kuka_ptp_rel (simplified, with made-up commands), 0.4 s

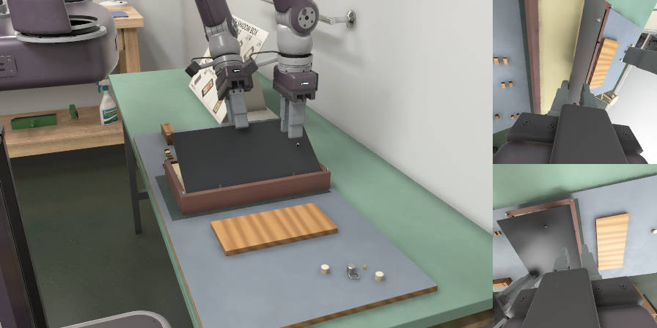R joints -6 45 26 86 0 22 6, 469 -147 163, 0 0 -100, 1 -100 0, 26. L joints -15 29 74 58 77 35 -55, 395 -31 139, 0 -58 -82, 0 -82 58, 26. Torso joints 831. Base. Camera 83 -976 524, 30 85 -44, 94 -33 0

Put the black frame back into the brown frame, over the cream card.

L: PTP_REL {A1 3.38, A2 7.77, A3 0.86, A4 -6.13, A5 0.60, A6 0.46, A7 -4.66}
